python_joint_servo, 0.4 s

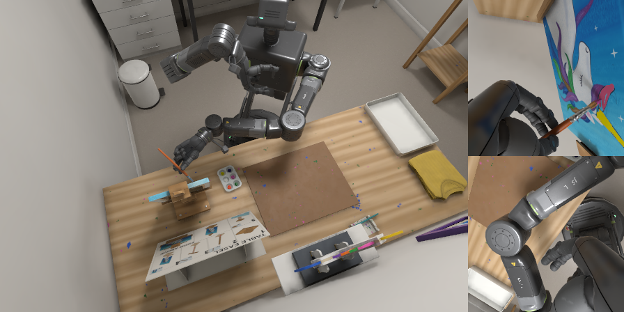R joints 116 15 -51 87 -55 99 -31, 337 73 460, -45 84 -30, 27 -19 -94, 72, tips 15 3 124, 24 90 126, 6 90 125, -10 41 66, -21 40 59. L joints 99 -1 -93 75 0 -57 -48, 692 -130 295, 88 11 46, -41 67 62, 4, tips 15 -36 124, 24 -56 126, 6 -56 125, -10 -43 56, -22 -42 51. Torso joints 199. Base. Camera 955 176 1145, -40 -16 -90, -35 94 -1
right.servo_j([2.031, 0.259, -0.882, 1.512, -0.967, 1.728, -0.533])
right.gripper.move(0.072)
right.move_thumb(0.015, 0.003, 0.124)
right.move_index(0.024, 0.090, 0.126)
right.move_middle(0.006, 0.090, 0.125)
right.move_ring(-0.010, 0.041, 0.066)
right.move_little(-0.021, 0.040, 0.059)
left.servo_j([1.722, -0.019, -1.623, 1.301, -0.004, -0.996, -0.832])
left.gripper.move(0.004)
left.move_thumb(0.015, -0.036, 0.124)
left.move_index(0.024, -0.056, 0.126)
left.move_middle(0.006, -0.056, 0.125)
left.move_ring(-0.010, -0.043, 0.056)
left.move_little(-0.022, -0.042, 0.051)
torso.move(0.199)
base.move(0.000, 0.000, 0.000)

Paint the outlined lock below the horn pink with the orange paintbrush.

right.gripper.move(0.073)
right.move_thumb(0.015, 0.002, 0.124)
right.move_middle(0.006, 0.091, 0.125)
left.servo_j([1.737, -0.025, -1.612, 1.291, 0.017, -0.991, -0.849])
left.gripper.move(0.000)
left.move_thumb(0.016, -0.045, 0.122)
left.move_index(0.023, -0.051, 0.124)
left.move_middle(0.005, -0.052, 0.123)
left.move_little(-0.022, -0.042, 0.050)
